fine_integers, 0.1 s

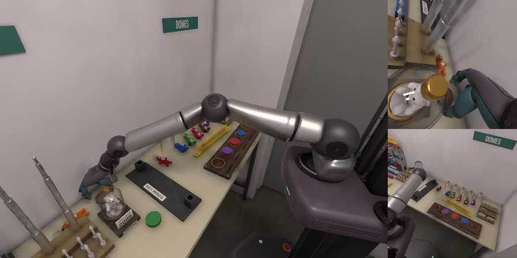R 812 127 902, 6 -10 -99, 86 50 0, 63, tips 16 8 125, 24 86 125, 6 86 125, -10 40 66, -22 39 60. Base. Camera 346 510 1499, 19 -82 -54, -97 -23 0
81161,12724,90168,15147,26355,-926,6299,1553,786,12482,2384,8562,12544,643,8607,12529,-1005,4002,6603,-2156,3916,5965,0,0,0

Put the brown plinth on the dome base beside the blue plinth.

81391,12899,89967,15116,26330,-865,6280,1560,795,12484,2387,8543,12544,639,8666,12540,-1015,4010,6560,-2070,3903,5905,3,-1,0
